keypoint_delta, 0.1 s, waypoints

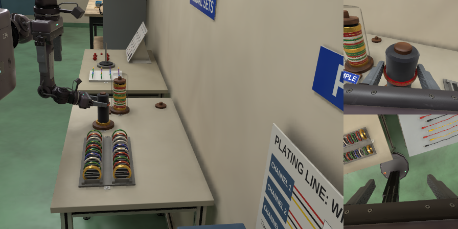R -324 310 1074, 0 100 0, -6 0 -100, 110. L -313 734 1862, 89 26 38, 39 0 -92, 68. Base. Camera 858, 2 39 92, 100 -5 0

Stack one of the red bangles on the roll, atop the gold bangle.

R500500500500500500500500500 L499564499496499510501500495 B500500500
